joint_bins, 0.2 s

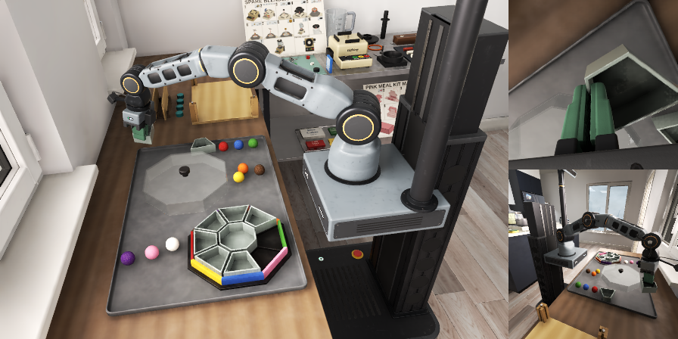R joints 20 58 48 -1 64 4, 673 -222 128, 16 -7 -98, -40 -92 0, 2. Torso joints 434. Base. Camera 419 869 753, -7 -80 -59, -99 12 -5

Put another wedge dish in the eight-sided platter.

120 95 185 126 104 137 1 128 128 128 128
